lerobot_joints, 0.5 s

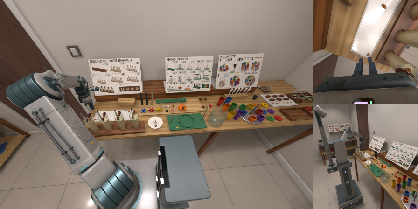R joints 44 45 -26 83 23 58 77, 353 -512 132, 1 2 -100, -46 89 1, 14. Torso joints 524. Base. Head -95 47. Camera -83 70 736, -6 -69 -73, -100 8 0
{"j1.pos": 44.2, "j2.pos": 45.3, "j3.pos": -26.1, "j4.pos": 83.0, "j5.pos": 23.0, "j6.pos": 57.8, "j7.pos": 76.5, "grip.pos": 13, "t1.pos": 523.8, "forward.pos": 0.0, "left.pos": 0.0, "turn_left.pos": 0.0, "pan.pos": -94.7, "tilt.pos": 46.5}

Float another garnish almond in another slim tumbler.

{"j1.pos": 38.6, "j2.pos": 54.3, "j3.pos": -30.8, "j4.pos": 84.1, "j5.pos": 32.2, "j6.pos": 50.7, "j7.pos": 104.2, "grip.pos": 13, "t1.pos": 524.0, "forward.pos": 0.0, "left.pos": 0.0, "turn_left.pos": 0.0, "pan.pos": -94.6, "tilt.pos": 46.5}
